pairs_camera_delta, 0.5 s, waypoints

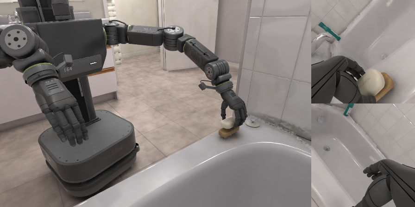R -187 57 429, 5 90 44, 73 27 -63, 81, tips 13 -10 103, 18 89 104, 3 90 105, -11 90 102, -24 88 86. L 280 67 720, 5 90 44, -52 -35 78, 41, tips 13 -13 104, 18 -66 105, 4 -66 105, -10 -65 102, -23 -63 92. Camera 453, -6 -90 -44

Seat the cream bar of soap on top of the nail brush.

R: position x=+0 y=+0 z=+0 rotation rx=+0.0 ry=+0.0 rz=+0.0 | L: position x=+1 y=+11 z=+6 rotation rx=-0.2 ry=+0.1 rz=-0.2 grip=-15 thumb thumb_x=-1 thumb_y=-12 thumb_z=-2 index index_x=+0 index_y=+6 index_z=-1 middle middle_x=-1 middle_y=+4 middle_z=-1 ring ring_x=+0 ring_y=+2 ring_z=+0 little little_x=+0 little_y=+0 little_z=+0
